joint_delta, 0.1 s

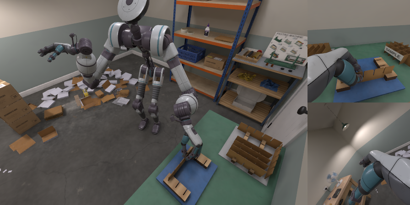R joints 61 27 -11 142 137 115 -77, 610 -407 442, 92 -33 -22, -33 -94 7, 119, tips 21 -14 152, 30 130 154, 6 130 155. L joints 40 35 9 106 6 -82 77, 746 577 74, 50 -10 -86, -31 -95 -6, 2, tips 22 -46 153, 30 -68 155, 5 -69 154. Torso joints 435. Base. Camera 1141 563 793, -68 -29 -67, -37 93 -3

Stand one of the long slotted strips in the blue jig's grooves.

L500500500500500500500504t500503500i500497500m500497500 B500500500
